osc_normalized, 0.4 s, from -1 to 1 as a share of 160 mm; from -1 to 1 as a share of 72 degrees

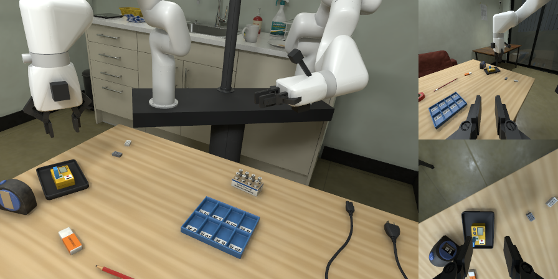R 556 -625 889, 1 0 -100, -39 92 0, 50. L 613 -126 974, 5 -98 -20, -100 -4 -5, 22. Camera 1259 -451 1225, -85 24 -48, 23 97 8

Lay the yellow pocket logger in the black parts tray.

done
